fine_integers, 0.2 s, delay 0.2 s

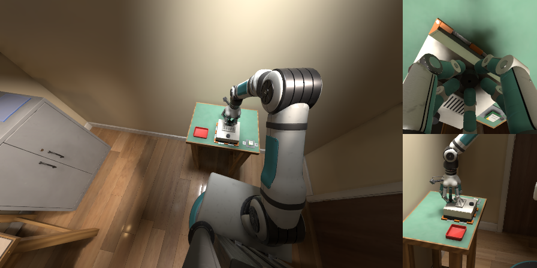R 589 194 84, 0 0 -100, -16 -99 0, 32, tips 0 -24 146, 23 -7 146, 14 19 147, -14 19 146, -22 -7 146. Camera 7 209 834, 48 16 -86, 31 -95 0
58880,19432,8431,31278,-2506,7,3180,0,-2412,14632,2302,-742,14628,1408,1908,14671,-1410,1925,14604,-2235,-698,14619

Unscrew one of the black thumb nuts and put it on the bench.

58865,19392,8364,28251,-13677,79,2352,0,-1863,14632,1752,-592,14628,1103,1503,14616,-1110,1525,14604,-1835,-598,14619
